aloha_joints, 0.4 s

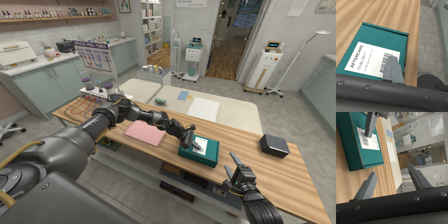R joints 39 38 -100 131 68 -47 -70, 486 -122 204, 88 37 -29, 31 1 95, 70. L joints 75 25 -113 80 -12 17 62, 574 26 104, 8 -79 -61, -100 -7 -3, 0. Torso joints 880. Base. Camera 128 33 735, 70 30 -65, 40 -92 0
[1.303, 0.440, -1.977, 1.394, -0.212, 0.291, 1.081, 0.00, 0.672, 0.661, -1.751, 2.283, 1.192, -0.814, -1.216, 0.64, 0.880, 0.000, 0.000, 0.000]

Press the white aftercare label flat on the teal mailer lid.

[1.423, 0.612, -1.971, 1.548, -0.282, 0.343, 1.097, 0.49, 0.674, 0.662, -1.753, 2.279, 1.188, -0.813, -1.208, 0.64, 0.881, 0.000, 0.000, 0.000]
